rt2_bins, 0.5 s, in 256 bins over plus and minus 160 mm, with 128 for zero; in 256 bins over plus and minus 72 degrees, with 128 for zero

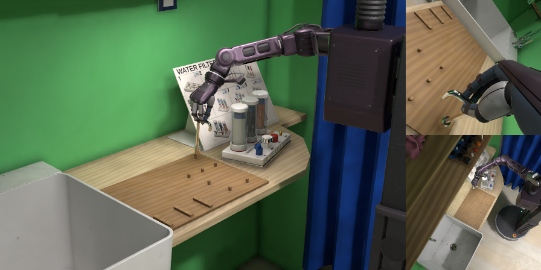R 567 -51 155, 10 -3 -99, 13 99 -1, 5, tips 12 30 104, 20 47 106, 5 48 105, -8 34 53, -18 33 47. Base. Camera -405 1247 733, 56 -75 -36, -80 -60 0

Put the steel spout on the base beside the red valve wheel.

0 65 108 170 121 130 132 255 129 127 128 128 127 127 128 128 128 128 128 126 128 128 126 128 128 128
